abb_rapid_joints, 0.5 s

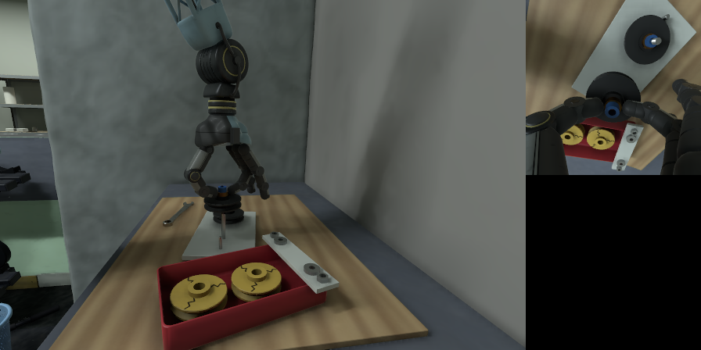R joints -3 37 18 113 -20 33 10, 630 183 134, 0 0 -100, 90 43 0, 25, tips 0 -26 159, 30 94 176, 0 23 160, -30 96 176. Torso joints 542. Camera 629 -373 299, 16 96 -21, 99 -16 2
MoveAbsJ [-3.0,36.9,18.4,113.5,-20.2,32.9,9.7], vmax, fine, tool0;
g_MoveTo 25.2;
Set_thumb [0.0,-25.8,158.6];
Set_index [30.3,94.2,175.9];
Set_middle [0.0,22.7,160.3];
Set_ring [-30.3,95.5,176.1];
Set_torso [541.8];

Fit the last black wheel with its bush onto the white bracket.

MoveAbsJ [-3.6,38.0,17.7,113.4,-20.7,31.8,10.1], vmax, fine, tool0;
g_MoveTo 10.2;
Set_thumb [0.0,-14.8,152.6];
Set_index [30.3,94.3,175.8];
Set_middle [0.0,7.7,153.3];
Set_ring [-30.3,95.2,176.3];
